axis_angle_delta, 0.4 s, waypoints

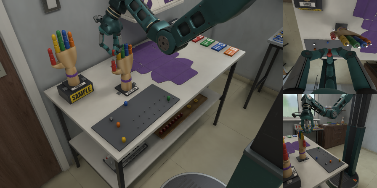R 584 67 286, 0 -1 -100, -38 -93 1, 11, tips 0 -14 151, 11 6 152, -12 7 152. Base. Camera -147 542 790, 57 -49 -66, -66 -75 -1

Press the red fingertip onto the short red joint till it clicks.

position: 2.9 -1.0 -1.1; rotation: 0.03 -0.03 1.00 10.4; gripper: 1.8; thumb: 0.0 2.4 -1.5; index: -3.0 -1.7 -2.4; middle: 3.0 -1.8 -2.5
base: 0.0 0.0 0.0
